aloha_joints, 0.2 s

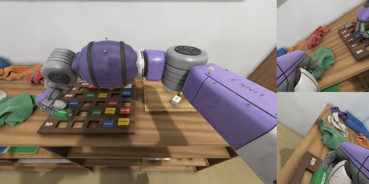R joints 120 0 -88 87 75 -56 17, 457 231 889, 2 1 -100, 29 96 1, 37, tips 15 20 124, 24 72 125, 6 72 125, -10 43 56. L joints 8 57 78 125 84 -108 2, 300 474 993, 0 0 -100, -100 0 0, 96, tips 15 12 123, 21 -106 124, 4 -106 125, -13 -107 122. Torso joints 325. Base. Head -10 44. Camera 194 -14 1209, 70 -13 -70, -18 -98 0
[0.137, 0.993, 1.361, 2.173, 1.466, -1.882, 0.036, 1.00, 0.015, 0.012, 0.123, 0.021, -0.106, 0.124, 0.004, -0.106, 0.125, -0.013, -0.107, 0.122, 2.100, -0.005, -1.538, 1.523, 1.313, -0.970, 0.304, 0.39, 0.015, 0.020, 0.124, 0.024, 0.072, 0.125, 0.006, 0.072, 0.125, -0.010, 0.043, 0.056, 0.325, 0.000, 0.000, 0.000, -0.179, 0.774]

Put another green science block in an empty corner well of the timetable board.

[0.138, 0.995, 1.362, 2.173, 1.469, -1.883, 0.038, 1.00, 0.015, 0.012, 0.123, 0.021, -0.106, 0.124, 0.004, -0.106, 0.125, -0.013, -0.107, 0.122, 2.061, -0.083, -1.556, 1.425, 1.342, -0.922, 0.185, 0.24, 0.016, 0.034, 0.122, 0.023, 0.064, 0.123, 0.006, 0.067, 0.123, -0.010, 0.043, 0.056, 0.324, 0.000, 0.000, 0.000, -0.178, 0.774]
